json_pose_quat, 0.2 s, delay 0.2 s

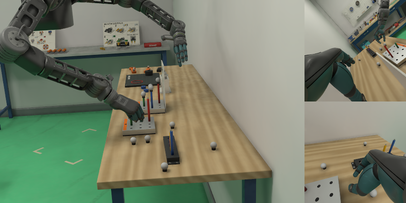R 360 -321 90, 28 46 -84, 84 -55 -2, 11, tips 15 28 124, 15 65 126, 6 43 71, -10 40 65. L 582 61 243, 7 -35 -93, 7 94 -34, 96, tips 15 12 123, 21 -106 124, 4 -106 125, -13 -107 122. Camera 398 -1871 585, 2 96 -27, 100 -3 -6
{"right": {"position": [0.360, -0.321, 0.090], "rotation": [0.141, -0.846, -0.454, -0.241], "gripper": 0.011, "thumb": [0.015, 0.028, 0.124], "index": [0.015, 0.065, 0.126], "middle": [0.006, 0.043, 0.071], "ring": [-0.010, 0.040, 0.065]}, "left": {"position": [0.582, 0.061, 0.243], "rotation": [0.042, 0.026, 0.983, -0.176], "gripper": 0.096, "thumb": [0.015, 0.012, 0.123], "index": [0.021, -0.106, 0.124], "middle": [0.004, -0.106, 0.125], "ring": [-0.013, -0.107, 0.122]}}

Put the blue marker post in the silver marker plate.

{"right": {"position": [0.394, -0.419, 0.096], "rotation": [0.102, -0.900, -0.335, -0.258], "middle": [0.007, 0.043, 0.073], "ring": [-0.010, 0.040, 0.066]}}
